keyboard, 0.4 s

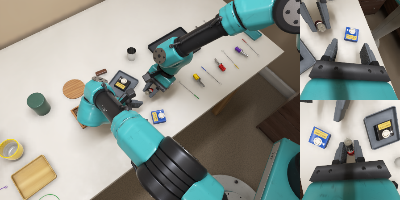R 45 816 444, -47 83 -32, -74 -16 66, 23. L 8 810 345, 82 53 21, 25 -1 -97, 63. Camera 872, 5 90 44, 100 -5 0

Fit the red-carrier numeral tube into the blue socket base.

R> d3 r4 w2 k12 e5 j10 x23 L> d4 f1 s4 e2
